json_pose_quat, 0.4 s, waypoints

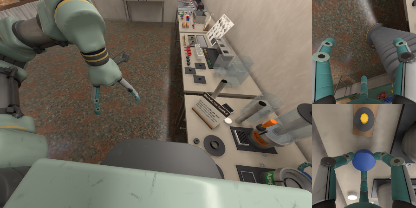R 183 -767 865, 0 0 -100, 50 86 0, 51, tips 0 -34 146, 28 17 146, -29 16 146. L 338 182 1222, 0 0 -100, 0 -100 0, 142, tips 0 82 147, 71 -41 147, -71 -41 147. Base. Camera 99 4 1525, 58 6 -81, 10 -100 0
{"right": {"position": [0.183, -0.767, 0.865], "rotation": [0.000, 0.260, 0.966, 0.001], "gripper": 0.051, "thumb": [0.000, -0.034, 0.146], "index": [0.028, 0.017, 0.146], "middle": [-0.029, 0.016, 0.146]}, "left": {"position": [0.338, 0.182, 1.222], "rotation": [0.000, -1.000, 0.000, 0.002], "gripper": 0.142, "thumb": [0.000, 0.082, 0.147], "index": [0.071, -0.041, 0.147], "middle": [-0.071, -0.041, 0.147]}, "base": [0.000, 0.000, 0.000]}

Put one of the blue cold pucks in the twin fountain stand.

{"right": {"position": [0.177, -0.747, 0.988], "rotation": [0.000, 0.260, 0.966, 0.000], "gripper": 0.036, "thumb": [0.000, -0.020, 0.142], "index": [0.012, 0.007, 0.140], "middle": [-0.012, 0.006, 0.140]}, "left": {"position": [0.337, 0.182, 1.222]}}
